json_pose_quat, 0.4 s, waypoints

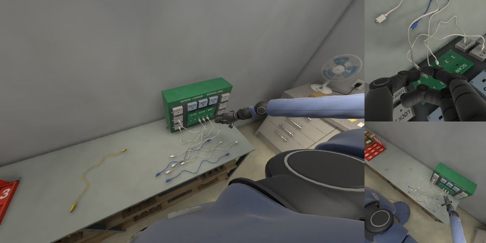R 638 -580 199, 61 23 -76, 36 78 52, 0, tips 0 -23 169, 15 2 171, -15 -25 119. Base. Head -24 47. Camera 126 -43 926, 62 -27 -73, -40 -92 -1
{"arm": {"position": [0.638, -0.580, 0.199], "rotation": [0.280, 0.263, 0.900, 0.207], "gripper": 0.000, "thumb": [0.000, -0.023, 0.169], "index": [0.015, 0.002, 0.171], "middle": [-0.015, -0.025, 0.119]}, "base": [0.000, 0.000, 0.000], "head": [-0.412, 0.819]}

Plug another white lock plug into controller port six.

{"arm": {"position": [0.691, -0.626, 0.139], "rotation": [0.301, 0.308, 0.885, 0.178], "thumb": [0.000, -0.010, 0.163], "index": [0.015, -0.016, 0.160]}}
